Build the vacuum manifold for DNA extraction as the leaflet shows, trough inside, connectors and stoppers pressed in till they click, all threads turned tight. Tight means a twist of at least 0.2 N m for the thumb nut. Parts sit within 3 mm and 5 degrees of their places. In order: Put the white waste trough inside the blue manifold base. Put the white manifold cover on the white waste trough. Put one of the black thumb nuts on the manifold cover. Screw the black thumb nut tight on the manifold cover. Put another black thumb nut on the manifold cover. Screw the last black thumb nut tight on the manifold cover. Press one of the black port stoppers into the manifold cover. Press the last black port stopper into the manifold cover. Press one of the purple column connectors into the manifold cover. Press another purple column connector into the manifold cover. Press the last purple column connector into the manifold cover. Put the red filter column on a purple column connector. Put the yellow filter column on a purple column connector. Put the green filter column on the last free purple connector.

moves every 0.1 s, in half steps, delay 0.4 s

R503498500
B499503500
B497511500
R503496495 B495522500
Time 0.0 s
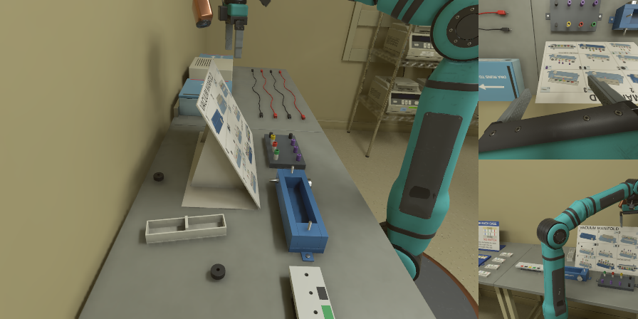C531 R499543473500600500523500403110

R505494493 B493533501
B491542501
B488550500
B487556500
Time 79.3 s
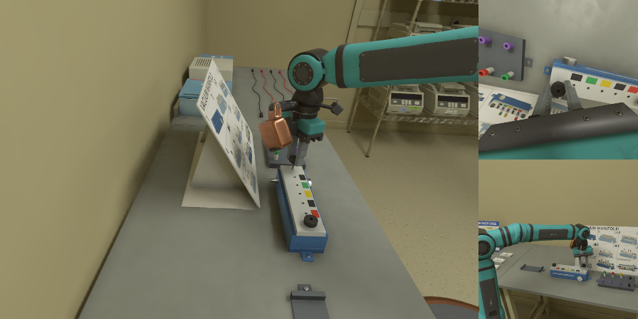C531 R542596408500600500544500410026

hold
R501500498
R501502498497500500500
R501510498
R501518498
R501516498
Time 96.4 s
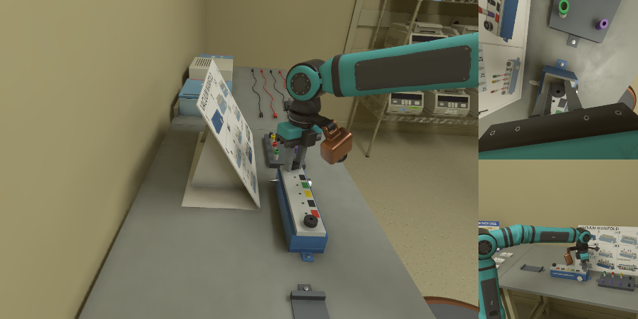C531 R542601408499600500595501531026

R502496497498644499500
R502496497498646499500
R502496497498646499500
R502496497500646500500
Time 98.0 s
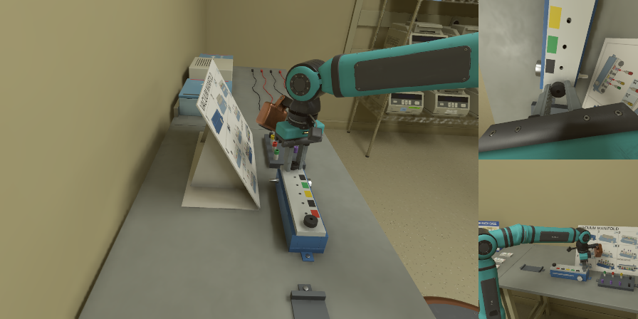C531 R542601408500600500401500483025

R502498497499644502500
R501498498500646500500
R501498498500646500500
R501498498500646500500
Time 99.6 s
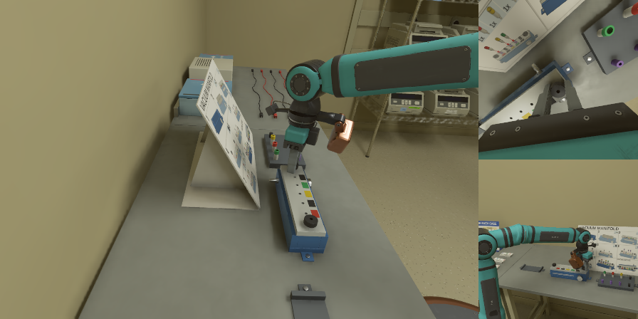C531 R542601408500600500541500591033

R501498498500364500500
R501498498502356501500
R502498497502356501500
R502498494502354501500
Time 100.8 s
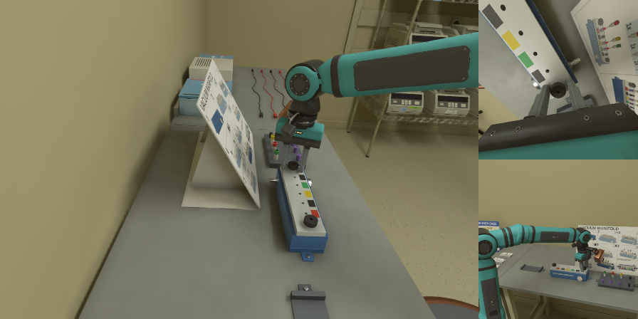C531 R542601408500600499401500512035

R501498498499356502500
R504498498499356502500
R504498498500354500500
R503498500500354500500
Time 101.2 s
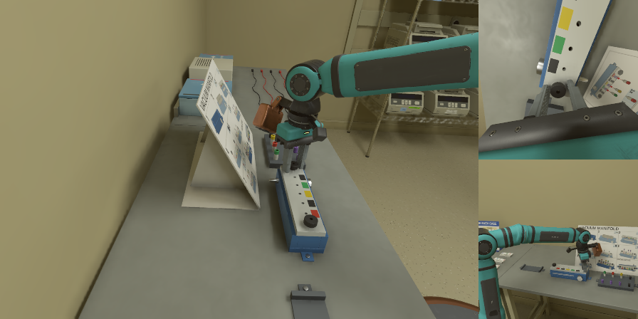C531 R542601408500600500418500443035

R501498498500354500500
R501500498499354502500
R501498498500354500500
R503498500500356500500
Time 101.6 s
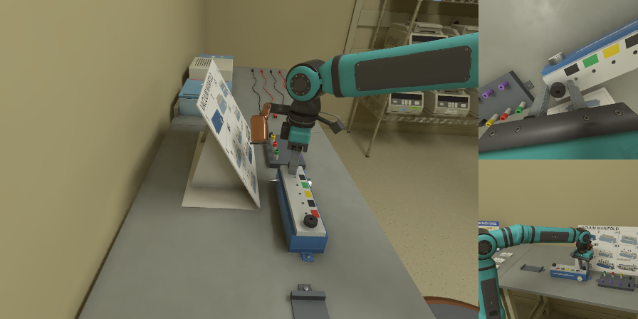C531 R542601408500600500487500401035

R503498500500356500500
R503498500500356500500
R503498500500354500500
R501498498500354500500
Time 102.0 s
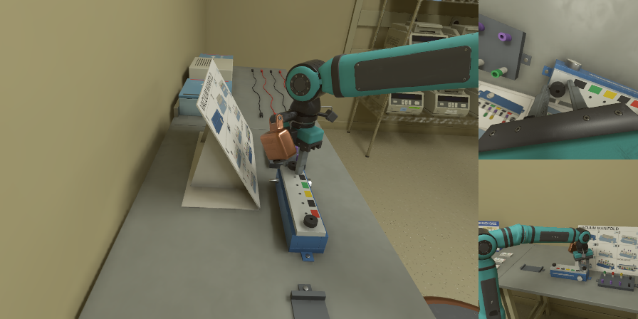C531 R542601407500600500572500430035

R500498500500356500500
R500498500500388500500
R501498498500432500465
R503498500
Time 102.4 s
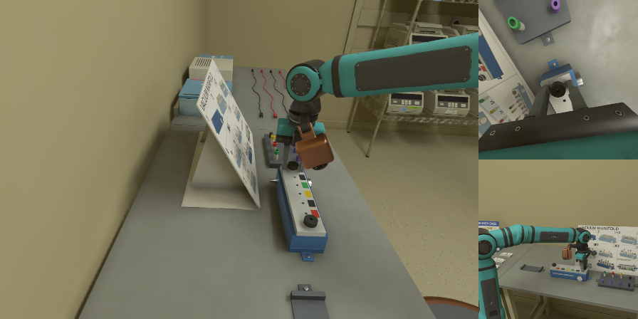C531 R542601408500600500600500495035

hold
hold
R501498498500512500500
R501498498500550500500
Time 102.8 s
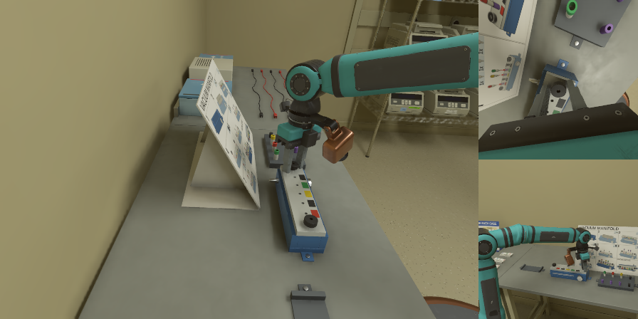C531 R542601408500600500581500558026

R501498498500588500500
R501498498500614500500
R501498498500624500500
R501498498500628500500
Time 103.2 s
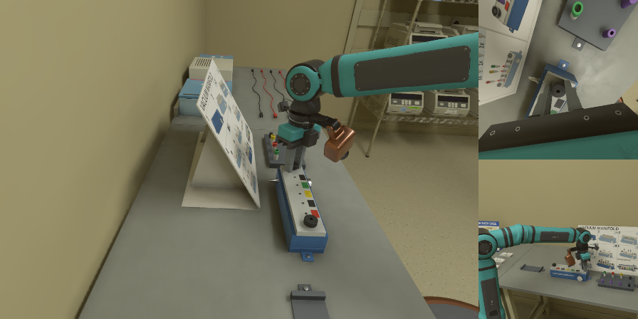C531 R542601408500600500581500559025

R501498498500630500500
R501498498500630500500
R501498498500630500500
R501498498500628500500
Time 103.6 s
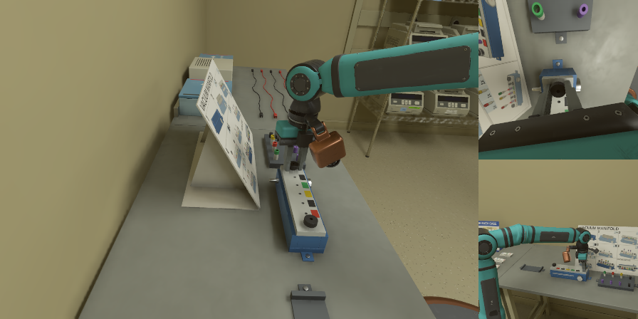C531 R542601408500600500600500500026

R501498498499630502500
R501498498499630502500
R501498498499630502500
R502498497499630502500
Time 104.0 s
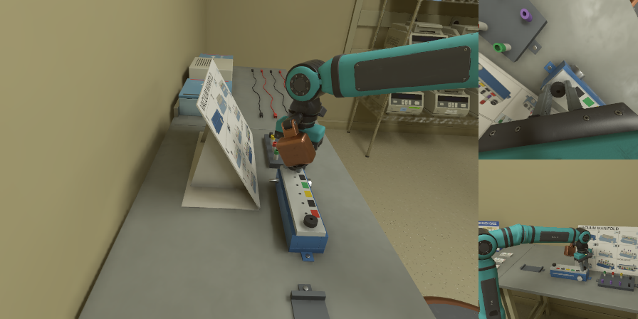C531 R542601408500600500580500440025

R502498497500628500500
R502498497500630500500
R502498497500630500500
R502498497500630500500
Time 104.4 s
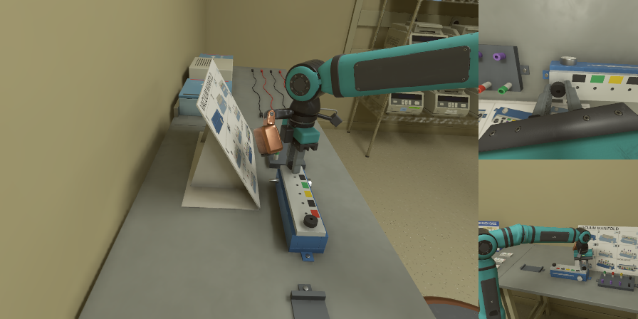C531 R542601408500600500509500400025

R502500497500624500500
R502500497500612500500
R502500497500602500500
R502500497500594500500
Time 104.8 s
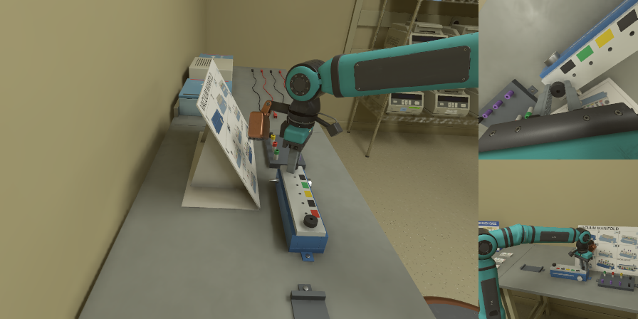C531 R542601408500600500440500420026

R502500497499582502500
R502500497499556502500
hold
hold
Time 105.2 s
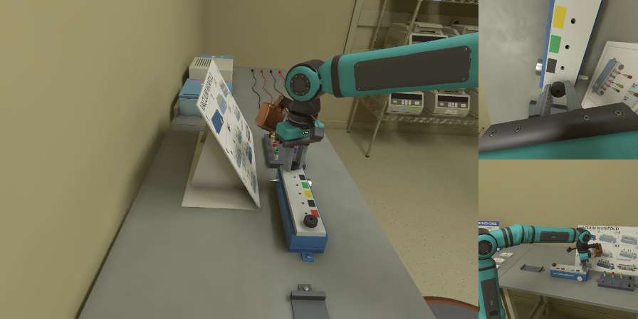C531 R542601408500600500406500465025

hold
hold
R501498498500500500500
hold
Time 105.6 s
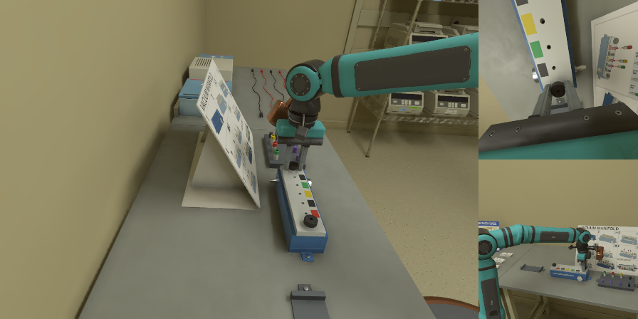C531 R542601408500600500400500500026

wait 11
R501498498500500500511
hold
R503498500
hold
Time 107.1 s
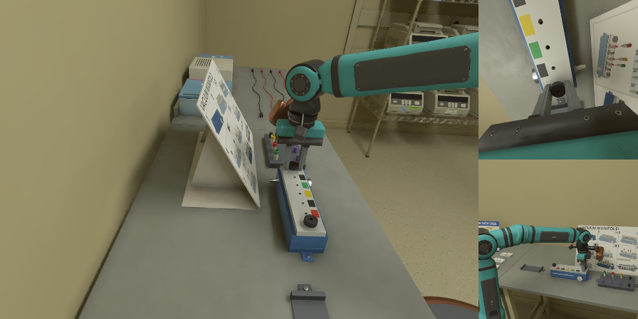C531 R542601408500600500400500501026

R503494500
R501484498499502502500
R503470500499500502500
R501458506500494500500
R502452514500484500500
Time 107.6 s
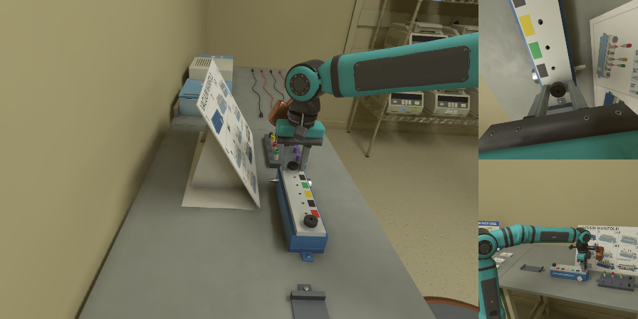C531 R542601408500600500400500501037

R499462526500472500500
R499476536500462500489
R498490545500456500500
R497496549500452500500
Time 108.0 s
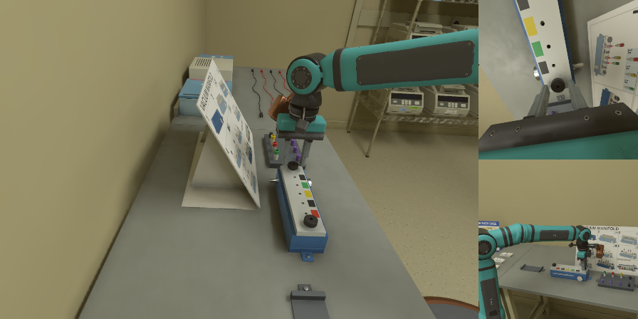C531 R542597408500600500400500499037

R497500549502450501500
R497502549502450501500
R499502550502450501500
R499502550500450500500
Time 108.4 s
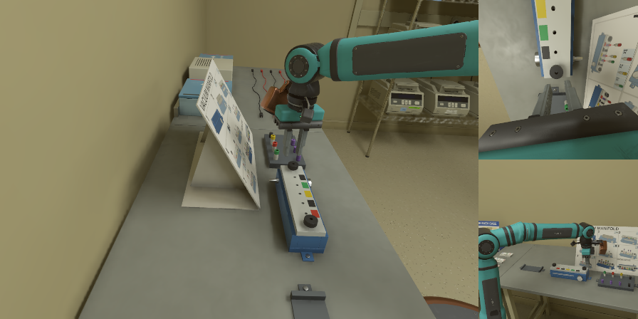C531 R541593415500600499402500478026

R497504549500448500500
R497502549500448500500
R500502549502450501500
R499502550502450501500
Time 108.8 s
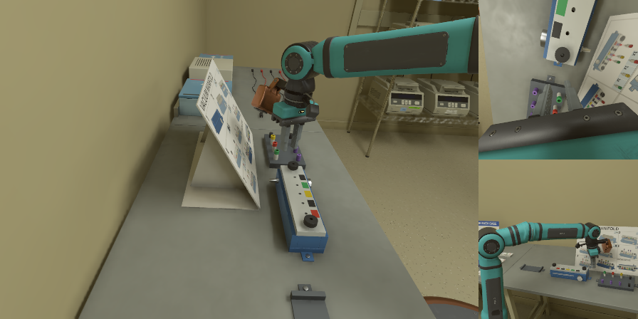C531 R540594423500600500413500451026

R497502549502450501500
R497502549500450500500
R497502549500450500500
R497502549500450500500
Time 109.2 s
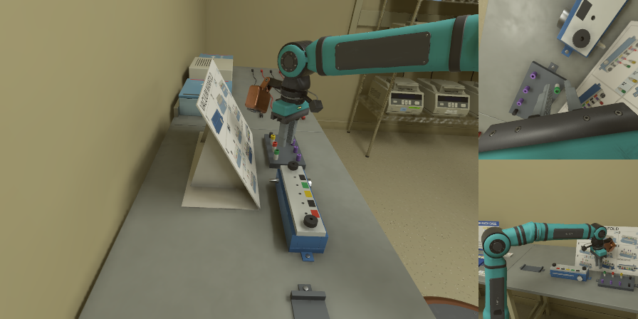C531 R539595431500600500431500428026

R497502549500450500500
R499502550500450500500
R499502550500450500500
R499502550502450501500
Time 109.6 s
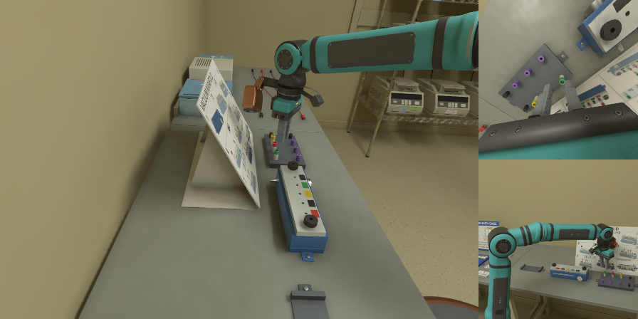C531 R539596440500600500454500411026

R497504549502450501500
R497502549502450501500
R497502549500448500500
R497502549500448500500
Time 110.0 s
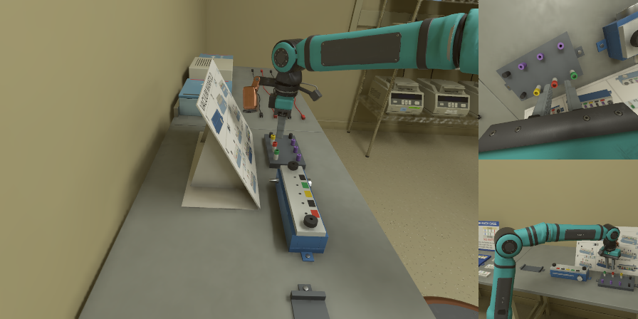C531 R538597449500600499485499401026

R497502549500450500500
R497502549500450500500
R499502550502450501500
R499502550502450501500
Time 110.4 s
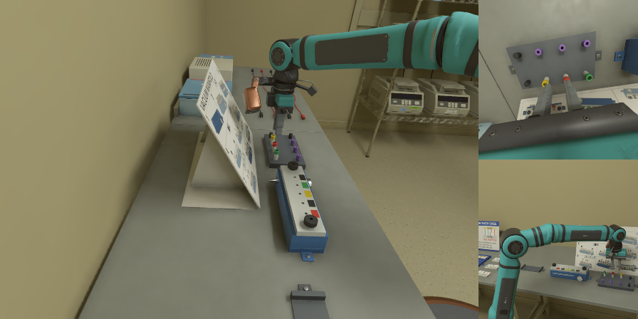C531 R537597457500600500514500401026

R499502550503450500500
R498504548501450498500
R498508545501454498500
R498514540500458500500
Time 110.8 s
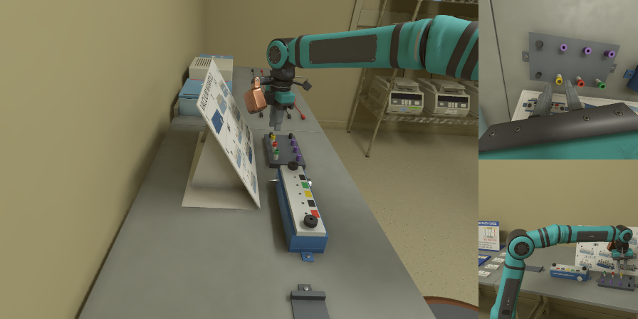C531 R536598465499600500539500408026

R500520532500468500500
R501526520500478500500
R500524510
R500518503
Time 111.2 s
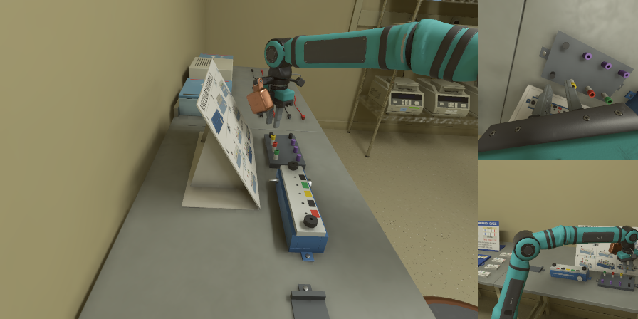C531 R535600473500600500562500422026

hold
hold
hold
hold
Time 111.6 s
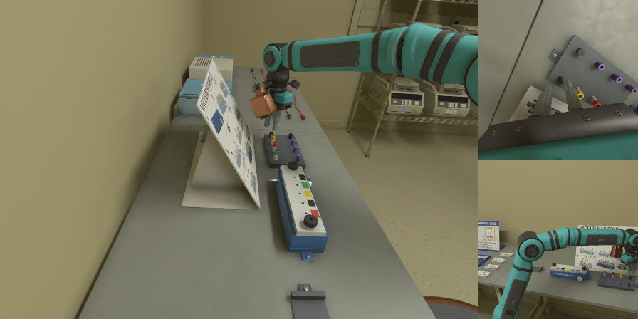C531 R535604476500600500572500430026

R505504496
R508512496
R509522494
R506528495
R505528496
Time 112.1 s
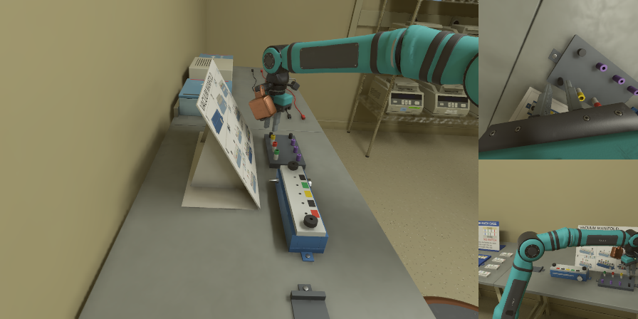C531 R535605476500600500572500430026

R502522497
hold
hold
hold
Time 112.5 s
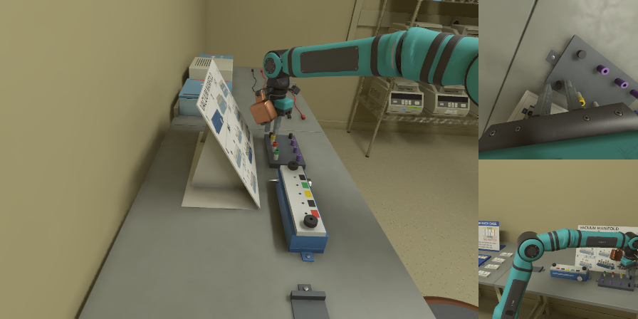C531 R536609476500600500572500430026

R503498500500500500475
hold
hold
hold
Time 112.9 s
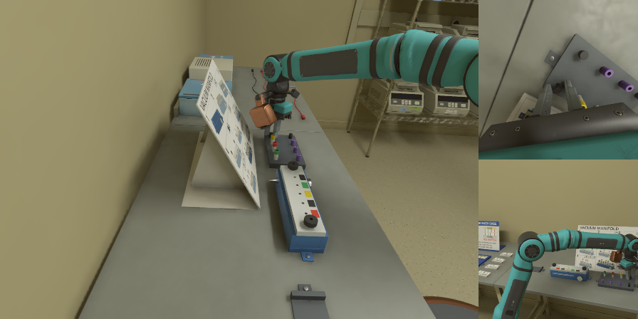C531 R536611476500600500572500430026

R501494498
R501484498
R501466498
R503438495
R504414488
R504410463
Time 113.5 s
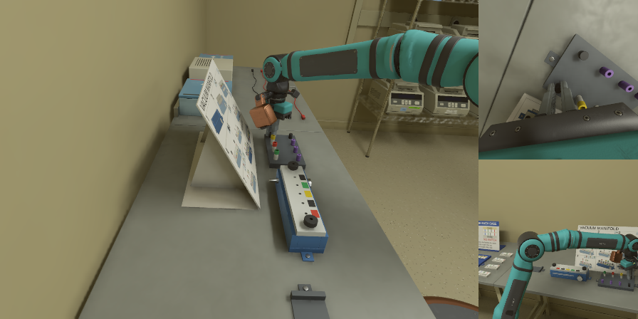C531 R536611476500600500572500430012

R505418437
R507444404
R509464379
R509480362
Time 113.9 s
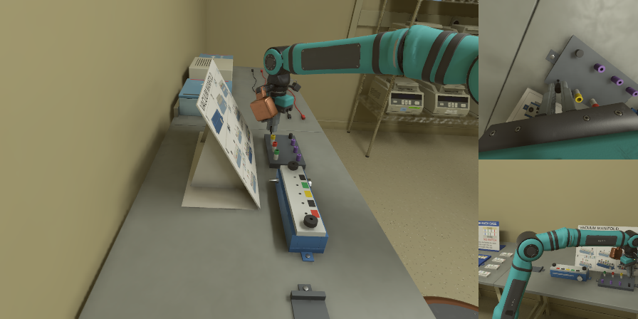C531 R536604475500600500572500430012

R511488356
R511490353499500502500
R512492352
R510490350
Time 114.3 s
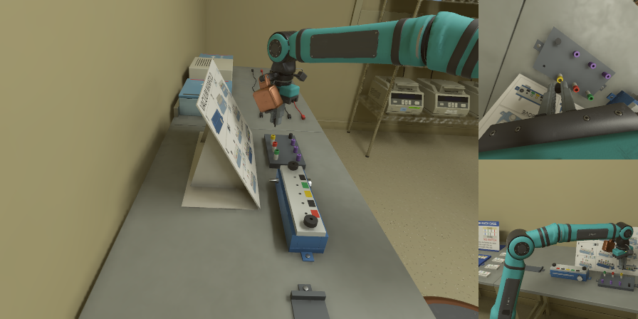C531 R536593462500600500572500430012

R510492350
R510492350
R512492352
R512490352
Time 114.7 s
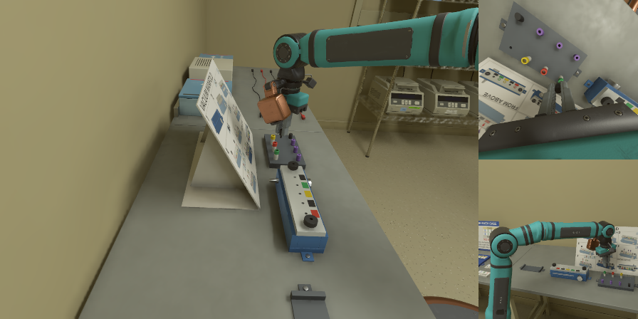C531 R538592438500600501572501430012

R509490352
R509490352
R510494355
R510502368
